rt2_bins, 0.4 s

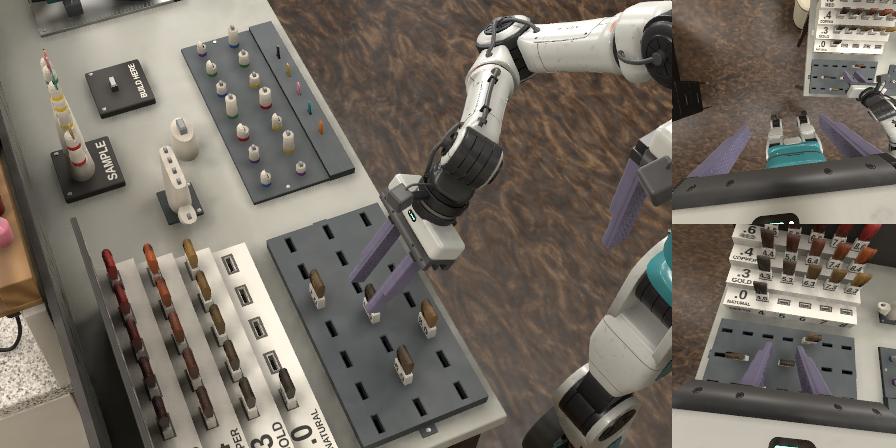R 441 -332 894, 50 -9 -86, -18 -98 0, 43. L 372 12 1297, 0 0 -100, 0 -100 0, 128. Camera 869 206 1991, -33 -48 -81, -83 56 1

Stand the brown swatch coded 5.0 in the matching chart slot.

0 115 123 123 128 128 128 170 128 128 128 128 128 128 0
